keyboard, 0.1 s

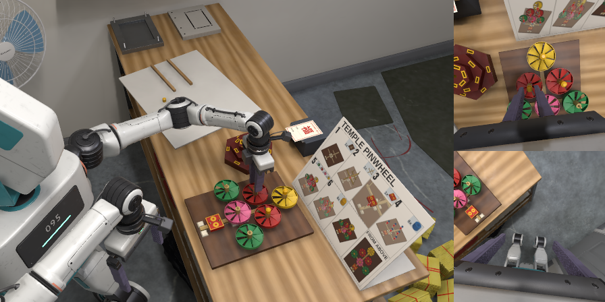R -206 924 511, 0 100 0, -44 0 -90, 128. L 87 1065 864, 0 100 0, 36 0 -93, 28. Base. Camera 1160, 0 73 69, 100 0 0

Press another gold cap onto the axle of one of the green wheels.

L> a7 r11 w11 z3
